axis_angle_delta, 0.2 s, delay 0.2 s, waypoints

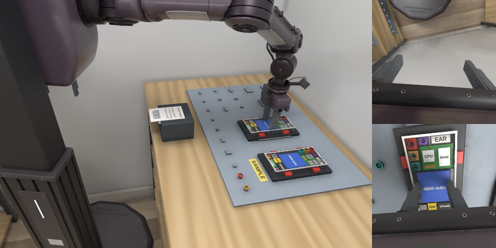R 190 -676 45, 0 0 -100, -96 -29 0, 44. L 281 122 51, 0 0 -100, 0 100 0, 110. Base. Camera -590 -437 588, 80 6 -60, 9 -100 2

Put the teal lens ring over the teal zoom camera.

right position: 2.0 0.2 1.0; rotation: -0.77 0.36 0.52 0.1; gripper: 2.9
left position: 0.1 0.0 -0.1; rotation: -0.74 -0.66 -0.13 0.1
base: 0.0 0.0 0.0
